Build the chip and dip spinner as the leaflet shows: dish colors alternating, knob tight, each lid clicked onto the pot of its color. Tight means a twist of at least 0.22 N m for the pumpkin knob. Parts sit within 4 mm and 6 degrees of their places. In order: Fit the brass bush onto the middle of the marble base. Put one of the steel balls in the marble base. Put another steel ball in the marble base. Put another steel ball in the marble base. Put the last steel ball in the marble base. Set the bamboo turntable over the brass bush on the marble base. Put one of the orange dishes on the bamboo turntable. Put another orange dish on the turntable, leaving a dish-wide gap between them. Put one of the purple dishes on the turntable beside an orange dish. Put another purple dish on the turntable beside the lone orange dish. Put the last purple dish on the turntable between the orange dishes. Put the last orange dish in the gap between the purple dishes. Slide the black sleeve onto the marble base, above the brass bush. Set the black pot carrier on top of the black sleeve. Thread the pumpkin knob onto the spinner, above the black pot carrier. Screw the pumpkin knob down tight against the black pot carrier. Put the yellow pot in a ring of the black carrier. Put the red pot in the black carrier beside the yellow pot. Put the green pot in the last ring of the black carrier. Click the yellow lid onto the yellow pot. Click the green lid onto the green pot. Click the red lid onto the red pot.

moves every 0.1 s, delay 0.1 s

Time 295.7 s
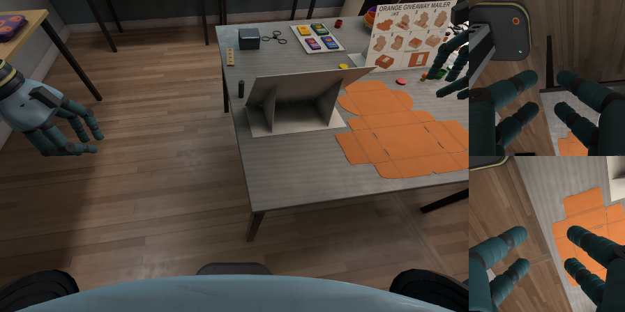C557 R605559332500600500517500599036t519474631i519527631m481526631r481474631e622535264 L426578311526597499500501600016t518516631i519484631m481484631r481516631e374546248 E500557

B498436532
B498434534
B498433535
B498431536
B498429536
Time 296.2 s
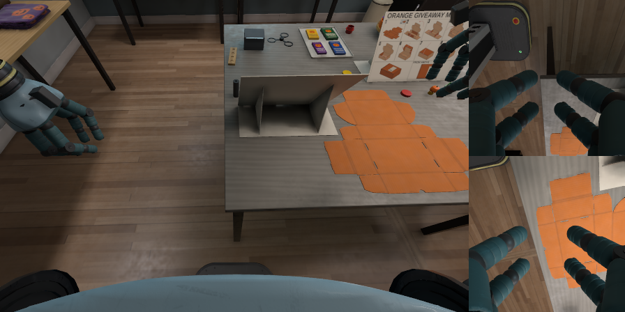C557 R605560332500600500517500599036t519474631i519527631m481526631r481474631e621535264 L425578311526597499500501600016t518516631i519484631m481484631r481516631e373546248 E500557

B498427537
B498426538
B498425539
B498425539
B498425539
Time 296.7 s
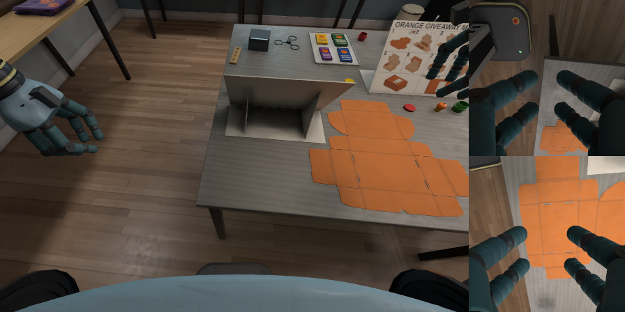C557 R605560332500600500517500599036t519474631i519527631m481526631r481474631e621535264 L425578311526597499500501600016t518516631i519484631m481484631r481516631e373546248 E500557

B498424539
B498424539
B498424539
B498425538
B497425538
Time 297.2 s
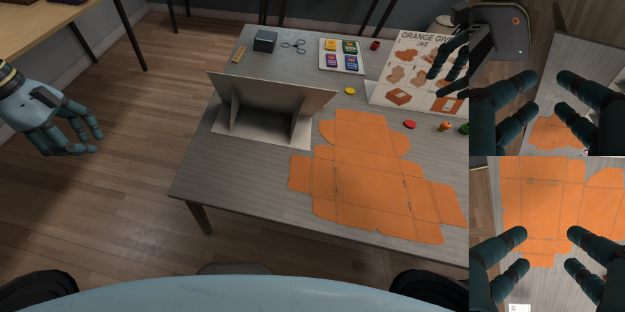C557 R605560332500600500517500599036t519474631i519527631m481526631r481474631e621535264 L425578311526597499500501600016t518516631i519484631m481484631r481516631e373546248 E500557

B498427538
B498428537
B498429536
B498430536
B498433535
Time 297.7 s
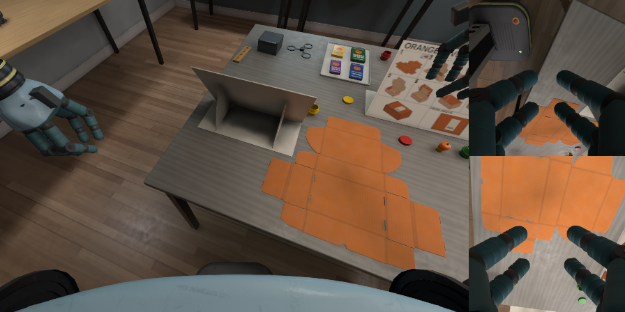C557 R605560332500600500517500599036t519474631i519527631m481526631r481474631e621535264 L425578311526597499500501600016t518516631i519484631m481484631r481516631e373546248 E500557

B498435533
B498437532
B498439531
B498442530
B498445528
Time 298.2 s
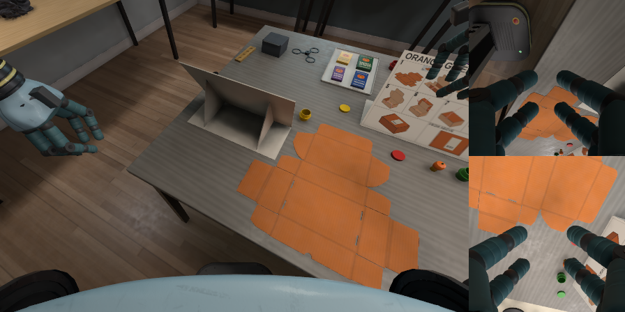C557 R605560332500600500517500599036t519474631i519527631m481526631r481474631e621535264 L425578311526597499500501600016t518516631i519484631m481484631r481516631e373546248 E500557

B498448527
B498452525
B498455523
B498458521
B498462520
